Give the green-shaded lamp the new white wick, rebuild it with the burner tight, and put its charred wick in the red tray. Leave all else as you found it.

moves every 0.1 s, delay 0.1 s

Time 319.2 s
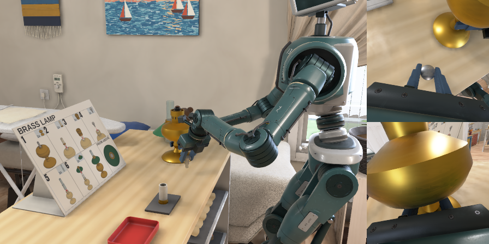C516 R488628612431518430429500571038e597600667 L501630571473587542584500555030e548583481

L500511500
hold
hold
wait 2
L500501500
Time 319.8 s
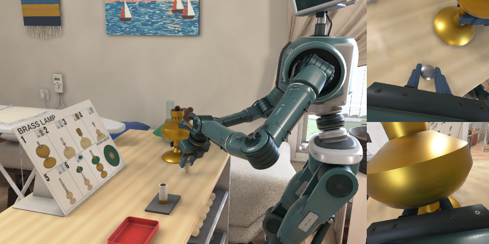C516 R488628612431518430429500571038e597600667 L501634571473587542584500554030e549585481

L500502500
L500504500
L500504500
L500505500
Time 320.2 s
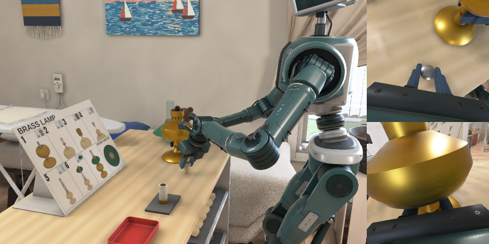C516 R488628612431518430429500571038e597600667 L500636571473587542584500555030e549585481

L500500500
hold
hold
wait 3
L500500500500500500526
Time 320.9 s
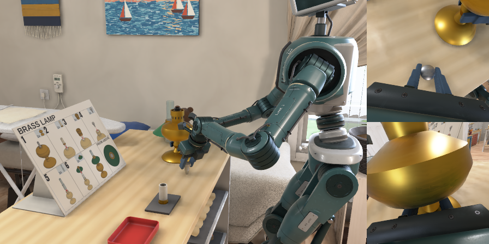C516 R488628612431518430429500571038e597600667 L500636571473587542584500555030e549585481

hold
hold
hold
hold
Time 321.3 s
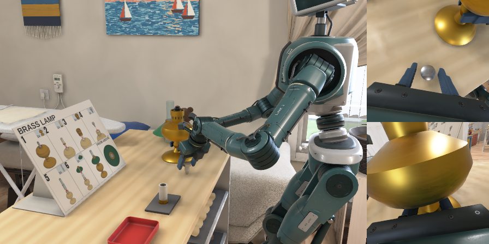C516 R488628612431518430429500571038e597600667 L500636571473587542584500555055e549585481

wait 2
L501495497
L504488494
L506477490500501500500
L509466488499503500504
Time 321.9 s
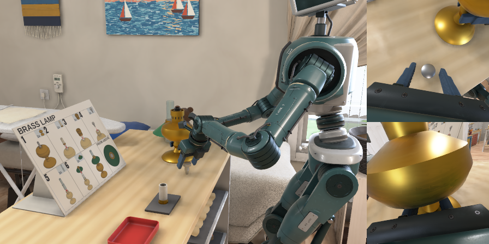C516 R488628612431518430429500571038e597600667 L502632569473587542584500554056e549583478

L507460493497507500500
L504460502495513499508
L500463510493517498500
L498466513493519499504
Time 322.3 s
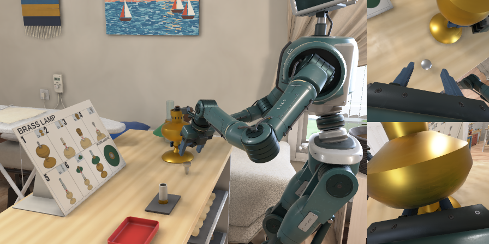C516 R488628612431518430429500571038e597600667 L504616568479589541590502543064e544576479

L497469514493518499500
L496469514493518499504
L496470515493518499500
L496470515492518499503
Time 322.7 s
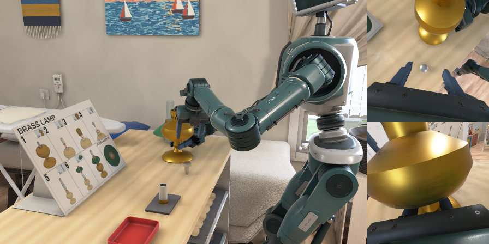C516 R488628612431518430429500571038e597600667 L503605573489592537598503521072e536572486

L496472515492518499500
L496473517493518499500
L496477518493518500500
L495478520493519501504
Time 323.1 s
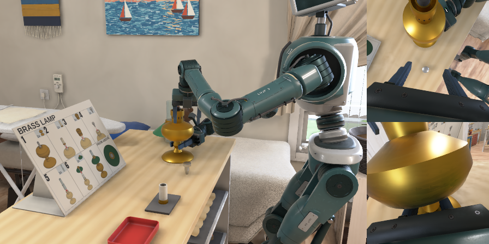C516 R488628612431518430429500571038e597600667 L501592580500596527600503491075e525564502

L494481521493518501500e485476534
L494484523493518501500e487472532
L493488526493518502500e489470534
L492492529494518503500e492471535
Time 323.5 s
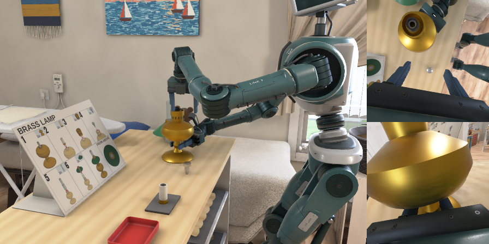C516 R488628612431518430429500571038e597600667 L498584589505599516594501465079e519553516

L491496530494518503500
L491498532494518504500
L491500533494517504500
L492501532495516504500
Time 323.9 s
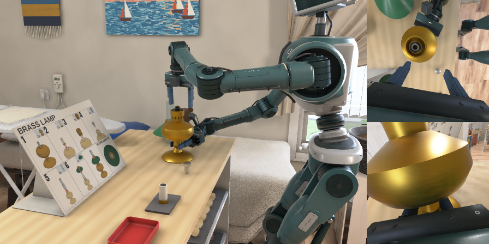C516 R488628612431518430429500571038e597600667 L495583601504600507583501444079e518546529

L493501526496514503500
L495500519497510503500
L497500510499505502500
L498500504500502501500
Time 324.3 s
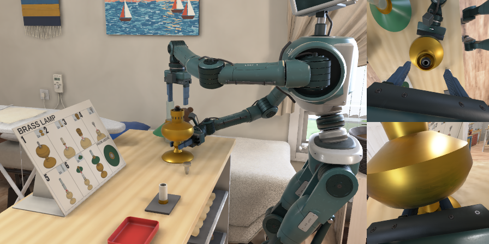C516 R488628612431518430429500571038e597600667 L492583612500600500569500428079e521541545

hold
hold
L501502500500500500500
L500508500
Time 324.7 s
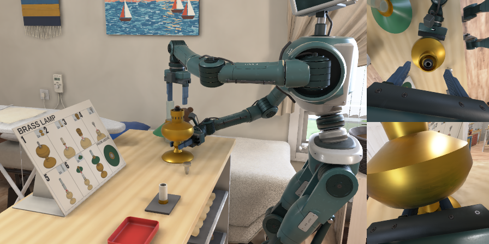C516 R488628612431518430429500571038e597600667 L492583613500600500569500427079e521541545

L500515500500500500495
L500524500
L500528501500500500497
L500526501
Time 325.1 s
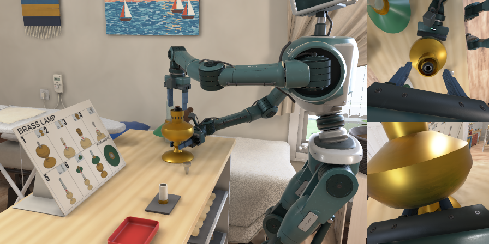C516 R488628612431518430429500571038e597600667 L492590613500600500569500427072e521544545

L500520500
L500511500
L500504500
hold
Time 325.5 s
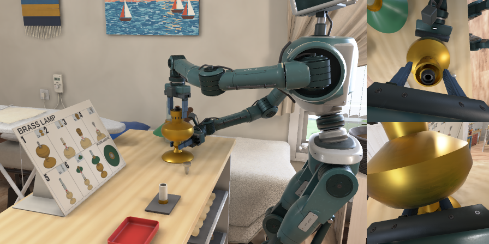C516 R488628612431518430429500571038e597600667 L492597613500600500569500427072e522548545

L500500500500500500460
L500499500500500500460
L500499500500500500460
L500500500500500500460
L500500500500500500490
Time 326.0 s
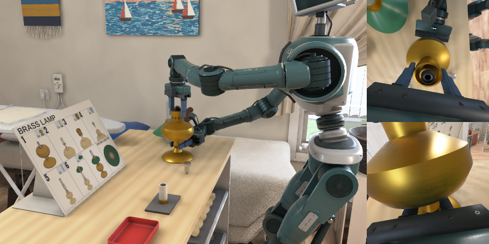C516 R488628612431518430429500571038e597600667 L492597613500600500569500427058e522548545

L500500500500500500490
L500500500500498500490
L500500501500488500500
L500500501500475500500
L500500500501460500500
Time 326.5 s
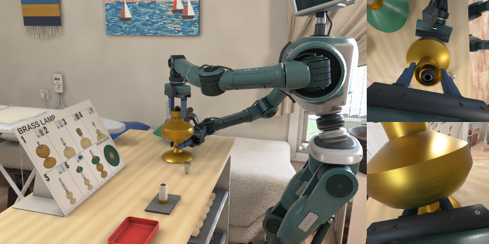C516 R488628612431518430429500571038e597600667 L492597613500600500576500435057e522548545

L500500500501449500500
L500500500501444500500
L500500500501442500500
L500500500501442500500e501508502
